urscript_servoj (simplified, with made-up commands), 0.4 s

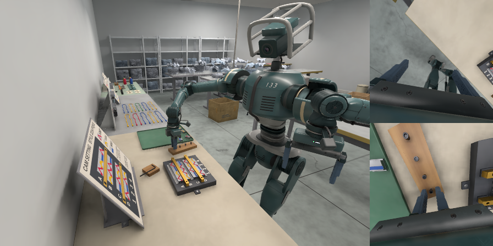R joints 71 60 -90 106 -104 77 -127, 424 -289 41, 0 0 -100, 11 99 0, 22. L joints 136 90 -122 133 -80 100 -113, 297 349 232, 0 0 -100, 39 -92 0, 110. Torso joints 421. Base. Camera 839 556 574, -46 -80 -38, -86 50 0
right: servoj([1.2405, 1.0555, -1.5663, 1.8491, -1.8080, 1.3438, -2.2110])
right: rq_move(205)
left: servoj([2.3752, 1.5663, -2.1213, 2.3161, -1.3972, 1.7506, -1.9723])
left: rq_move(0)
set_torso([0.421])
set_base([0.000, 0.000, 0.0000])

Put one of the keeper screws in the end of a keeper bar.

right: servoj([1.2349, 1.0486, -1.5700, 1.8400, -1.8127, 1.3418, -2.2113])
set_base([0.000, 0.000, -0.0001])
